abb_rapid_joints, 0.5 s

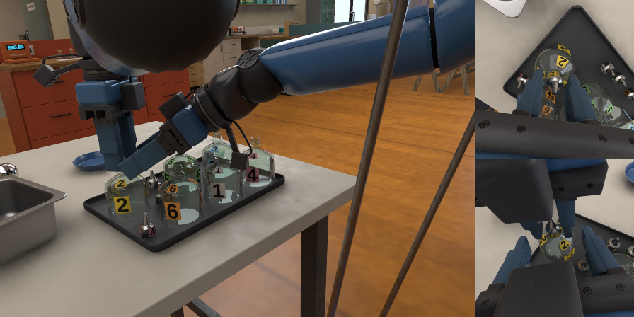R joints -44 10 68 45 -31 -54, 442 240 99, 31 79 -52, 93 -37 0, 72. L joints 8 3 97 0 -100 -127, 451 267 100, 0 0 -100, 88 -48 0, 32. Torso joints 802. Base. Camera -109 255 282, 90 -28 -34, -32 -95 -5
T_ROB_R: MoveAbsJ [-43.7,10.2,68.4,44.7,-30.5,-53.8], vmax, fine, tool0;
T_ROB_R: g_MoveTo 72.1;
T_ROB_L: MoveAbsJ [8.0,3.0,96.8,0.2,-99.9,-126.6], vmax, fine, tool0;
T_ROB_L: g_MoveTo 31.9;
Set_torso [802.0];
Set_base [0.0,0.0,0.0];

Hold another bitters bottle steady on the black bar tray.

T_ROB_R: MoveAbsJ [-45.9,1.6,81.5,5.2,-26.1,-6.2], vmax, fine, tool0;
T_ROB_L: MoveAbsJ [-1.4,8.3,96.7,0.1,-105.1,-71.4], vmax, fine, tool0;
Set_base [0.1,0.0,0.0];
